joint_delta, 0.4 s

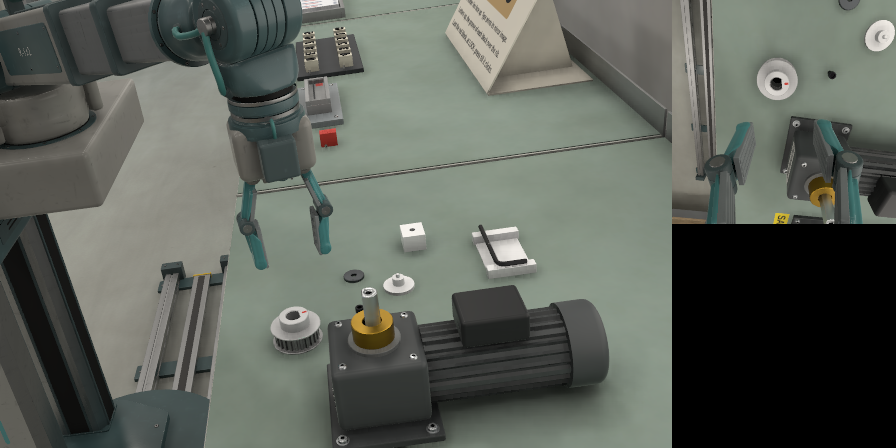R joints 51 100 94 94 0 -100 27, 451 -498 126, 0 -1 -100, 98 21 0, 50. Torso joints 599. Camera 520 -1158 503, -3 88 -48, 99 -4 -13

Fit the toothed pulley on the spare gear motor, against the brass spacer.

R499450487487499546572500
